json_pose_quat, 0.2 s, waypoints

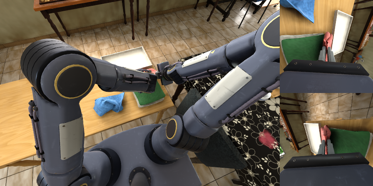R 418 -270 147, 63 1 -77, -77 -1 -63, 7. L 417 -137 148, 63 1 -77, 77 1 63, 7. Base. Camera 34 -23 726, 45 -16 -88, -33 -94 0
{"right": {"position": [0.418, -0.270, 0.147], "rotation": [0.241, -0.672, 0.660, -0.236], "gripper": 0.007}, "left": {"position": [0.417, -0.137, 0.148], "rotation": [0.235, 0.661, 0.671, 0.239], "gripper": 0.007}, "base": [0.000, 0.000, 0.000]}

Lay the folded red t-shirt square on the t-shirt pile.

{"right": {"position": [0.408, -0.270, 0.136], "rotation": [0.232, -0.675, 0.663, -0.226], "gripper": 0.005}, "left": {"position": [0.406, -0.137, 0.137], "rotation": [0.225, 0.665, 0.674, 0.230], "gripper": 0.004}}
